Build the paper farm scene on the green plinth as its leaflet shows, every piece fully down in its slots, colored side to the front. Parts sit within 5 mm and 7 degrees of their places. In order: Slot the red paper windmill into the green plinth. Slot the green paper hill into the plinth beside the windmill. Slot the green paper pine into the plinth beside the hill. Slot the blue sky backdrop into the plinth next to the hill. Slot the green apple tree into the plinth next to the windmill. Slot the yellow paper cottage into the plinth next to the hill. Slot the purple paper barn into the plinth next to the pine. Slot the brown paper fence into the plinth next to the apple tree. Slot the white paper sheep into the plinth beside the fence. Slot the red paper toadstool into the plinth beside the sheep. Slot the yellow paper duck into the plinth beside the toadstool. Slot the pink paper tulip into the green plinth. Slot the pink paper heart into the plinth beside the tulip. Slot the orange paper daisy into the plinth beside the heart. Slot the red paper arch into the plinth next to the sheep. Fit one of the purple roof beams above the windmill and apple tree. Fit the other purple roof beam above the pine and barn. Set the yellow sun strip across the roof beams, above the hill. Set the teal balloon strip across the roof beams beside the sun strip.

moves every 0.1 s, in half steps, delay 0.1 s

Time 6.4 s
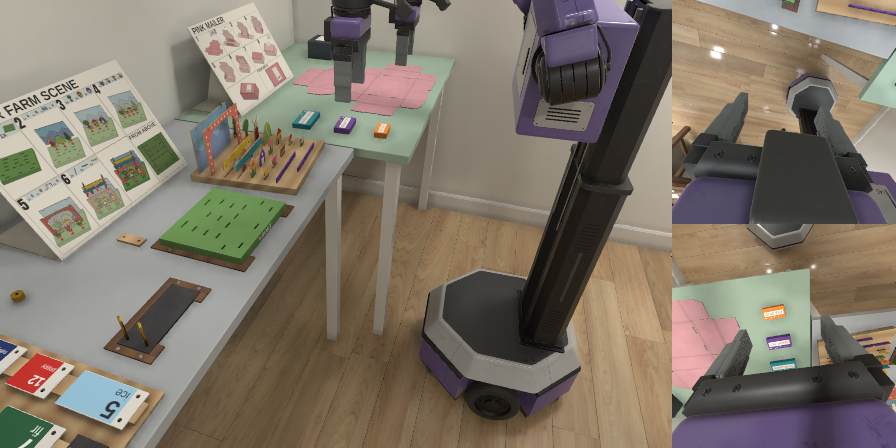C536 R545588556500600500472500404094e601521617 L506574457500600500528500596094e585501481

hold
B500500502
B500500507
B500500514
B500500522
R499500497 B500500529
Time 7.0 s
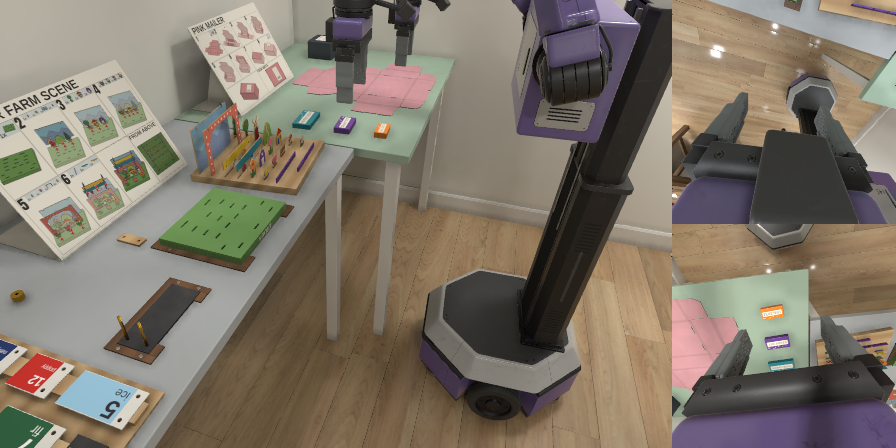C536 R544588553500600500475500403094e597521615 L507574454500600500525500597094e586501479

L502500497 B500500536
B500500542
B500500549
B500500555
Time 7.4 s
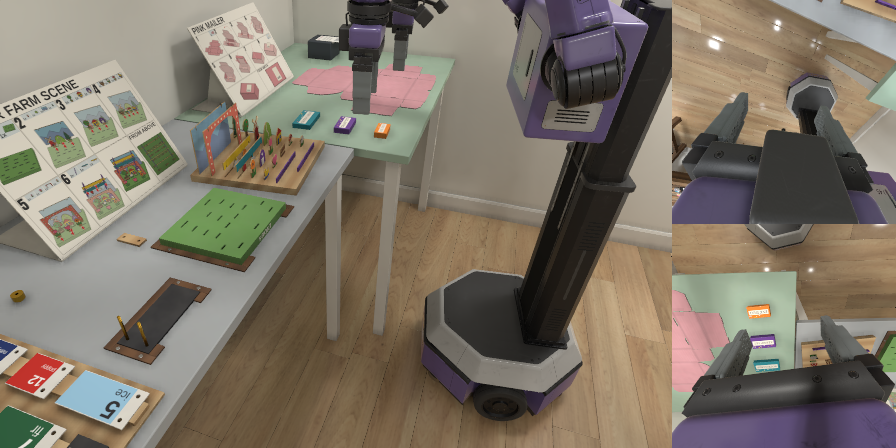C536 R540588542500600500485500401094e586521609 L515574440500600500515500599094e590501473

B500500560
L499500497 B500500565
R501500498 B500500570
L501500498 B500500574
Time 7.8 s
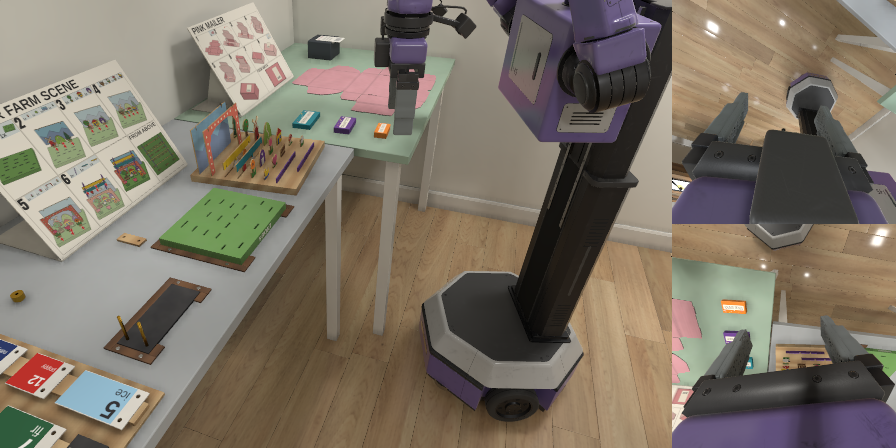C536 R536588527500600500500500400094e573521601 L527574421500600500500500600094e596501467

B500500578
R501498498 L503500499 B500500581
B500500584
B500500586
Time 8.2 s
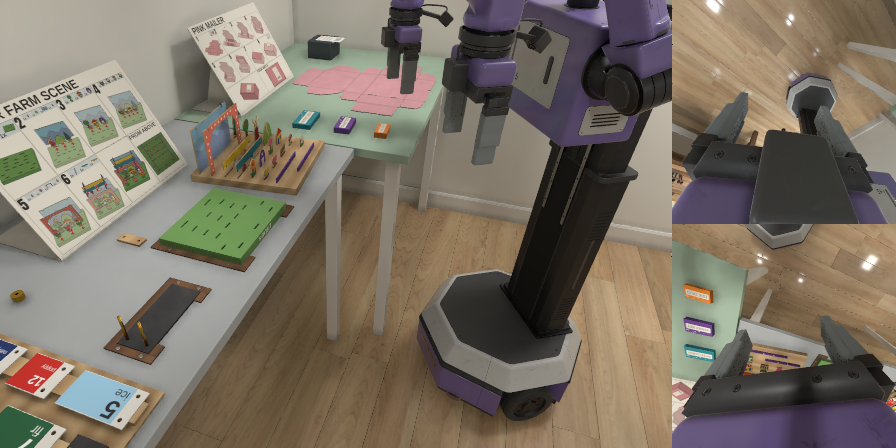C536 R536588500500600500525500403094e552521578 L554574396500600500475500597094e611501455

B500500588
B500500589
B500500590
B500500590
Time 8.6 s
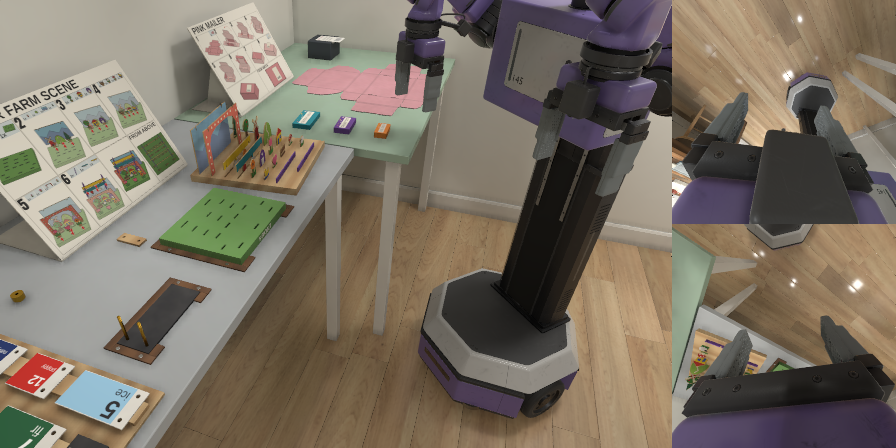C536 R543588474500600500549500413094e538521553 L586574377500600500451500587094e626501450

B500500588
B500500586
B500500585
B500500583
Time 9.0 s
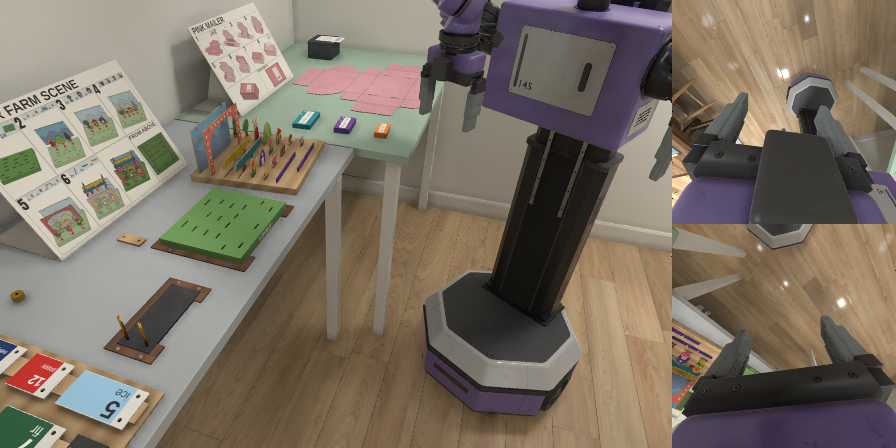C536 R556588450500600500569500428094e531521526 L622574368500600500431500572094e643501448

B500500579
B500500574
B500500570
B500500566
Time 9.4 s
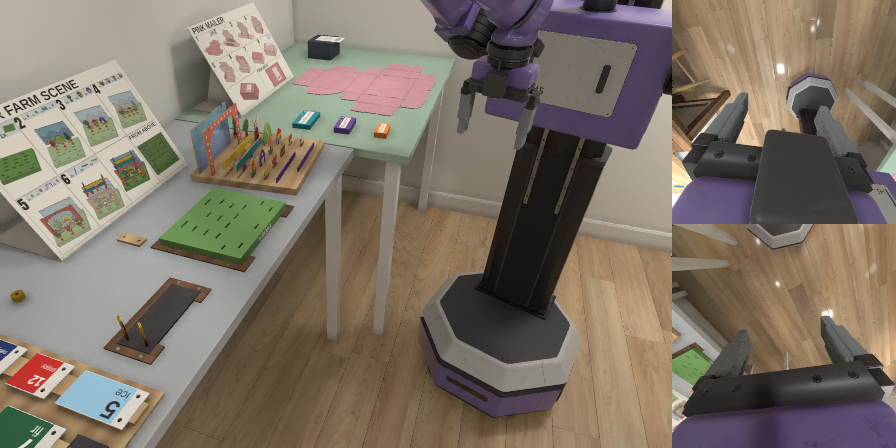C536 R571588434500600500582500443094e531521508 L651574367500600500418500557094e654501449

B500500561
B500500555
B500500549
L497500501 B500500543
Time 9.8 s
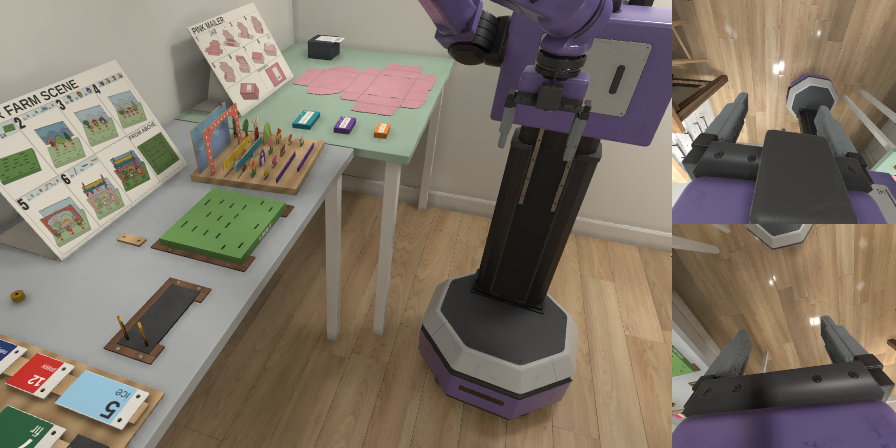C536 R586588423500600500591500458094e533521488 L677574371500600500409500542094e665501452

R497500501 B500500536
B500500529
L498498499 B500500522
R499500502 B500500515
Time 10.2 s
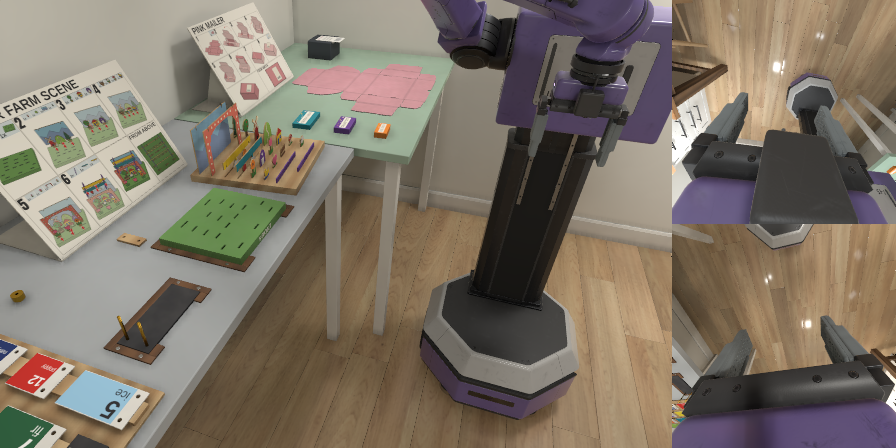C536 R596588417500600500595500469094e537521475 L693574376500600500405500531094e672501455

R499500502 L497498498 B500500508
L497500501 B502500499
R497500501 B508500488
B517500474
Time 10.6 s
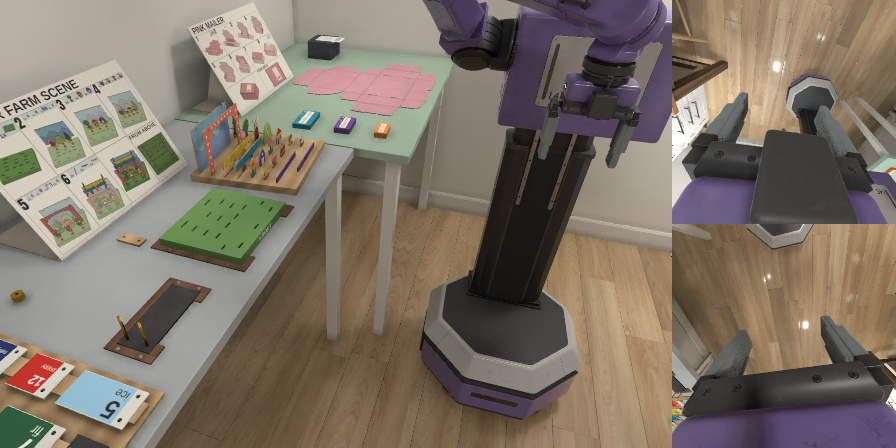C536 R598588416500600500596500471094e537521474 L695574376500600500404500529094e672501454

R495502497 L496502495 B526499461
L492502493 B534498449
L492502493 B541498440
B546497433
